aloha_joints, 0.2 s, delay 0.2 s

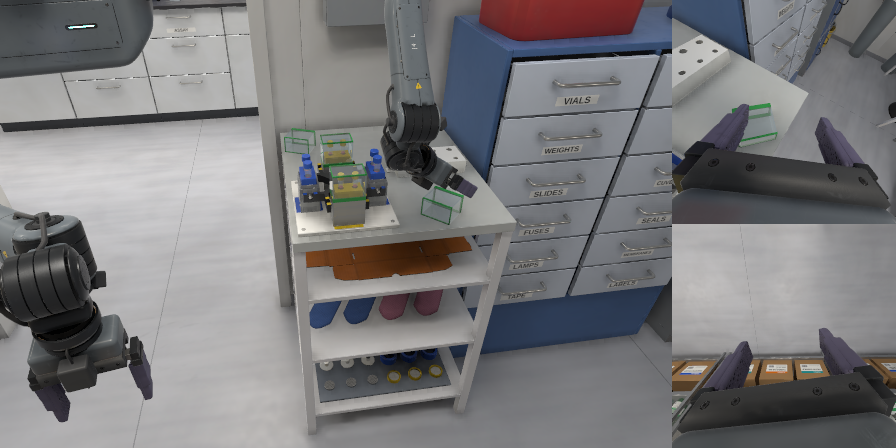R joints 20 -7 -42 82 37 -104 6, 463 14 132, 0 0 -100, 0 100 0, 94. L joints 23 91 -85 98 -53 -56 32, 114 734 131, -19 78 -60, 97 24 0, 94. Torso joints 609. Base. Camera 904 200 679, -77 24 -59, 31 95 -1
[0.409, 1.586, -1.488, 1.718, -0.931, -0.972, 0.559, 1.00, 0.355, -0.122, -0.730, 1.423, 0.643, -1.817, 0.098, 1.00, 0.609, 0.000, 0.000, 0.000]

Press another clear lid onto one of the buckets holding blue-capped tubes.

[0.380, 1.339, -1.475, 1.316, -1.214, -0.803, 0.891, 1.00, 0.355, -0.123, -0.729, 1.423, 0.643, -1.816, 0.097, 1.00, 0.609, 0.000, 0.000, 0.000]
